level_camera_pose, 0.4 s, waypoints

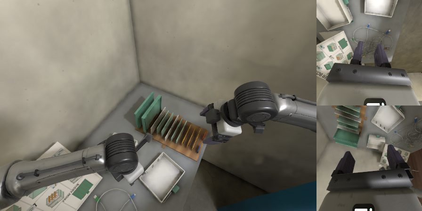R 163 411 243, -31 93 19, -4 18 -98, 85. L -91 521 135, 0 100 0, 68 0 -73, 32. Base. Head -23 51. Camera 820, 0 77 63, 100 0 0
R541603311469593519496518402085 L477630284500600500568500427032 B500500500 E500500

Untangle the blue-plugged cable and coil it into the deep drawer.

R535606313461590521520531407085 L479635281500600499544500410032
